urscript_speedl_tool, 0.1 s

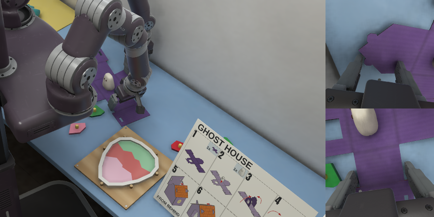R 5 1403 1307, -20 93 32, 84 0 54, 94. L 39 1398 1480, -7 100 -5, -84 -9 -54, 64. Base. Camera 1419, 8 74 67, 99 -10 0

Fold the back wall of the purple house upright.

speedl(in_tool([0.002, 0.004, 0.003, 0.03, 0.00, 0.01]), a=5) # right
rq_move(0) # right
speedl(in_tool([0.000, 0.000, 0.000, 0.00, 0.00, 0.00]), a=5) # left
rq_move(81) # left
set_base([0.000, 0.000, 0.00])
